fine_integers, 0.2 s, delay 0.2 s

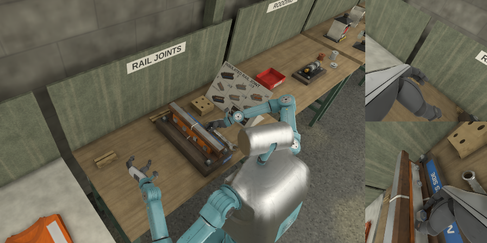R 522 -111 114, -7 98 -18, 77 -7 -64, 22, tips 14 21 124, 15 73 125, 6 44 74. L 548 332 181, 62 -74 -26, -77 -64 0, 72, tips 15 -3 125, 24 -90 125, 6 -90 125. Base. Camera -112 736 1329, 47 -48 -74, -64 -76 8
52236,-11097,11358,-15971,-7998,-5775,2215,1448,2093,12392,1545,7258,12535,639,4358,7409,54838,33247,18064,19474,-9076,14986,7205,1500,-328,12455,2400,-9039,12498,623,-9027,12501,0,0,0

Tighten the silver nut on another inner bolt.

52166,-11155,11364,-14369,-12085,-10514,2248,1548,2093,12392,1553,7299,12535,638,4366,7429,54828,33230,18075,19476,-9079,14988,7204,1528,-366,12455,2395,-9004,12528,619,-9047,12503,1,-9,2
